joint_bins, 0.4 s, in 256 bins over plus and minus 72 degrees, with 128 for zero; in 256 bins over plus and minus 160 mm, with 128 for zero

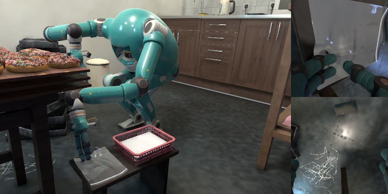R joints 123 41 -69 107 82 -96 3, 507 15 464, 0 0 -100, 0 100 0, 126, tips 0 -75 146, 12 74 147, -12 74 147. L joints 77 33 -12 67 -4 -93 -87, 683 384 256, 13 55 -82, 19 80 57, 10, tips 0 14 145, 12 -12 146, -12 -12 146. Torso joints 30. Camera 1041 1014 722, -69 -65 -30, -70 72 4

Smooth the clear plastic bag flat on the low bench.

128 128 128 128 128 128 128 255 128 128 128 128 128 128 128 128 128 128 128 128 127 128 129 128 23 128 128 128 128 127 129 128 127 129 128
